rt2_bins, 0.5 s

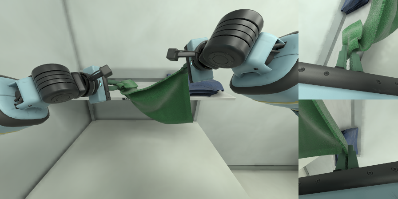R 558 -133 1393, 93 6 -36, 34 17 92, 3. L 571 130 1330, 88 -40 -26, -35 -19 -92, 8. Base. Head 0 23. Camera 145 0 1448, 92 0 -39, 0 -100 0

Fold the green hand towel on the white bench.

0 137 135 156 75 132 153 255 119 114 102 77 137 152 242 128 128 128 128 128
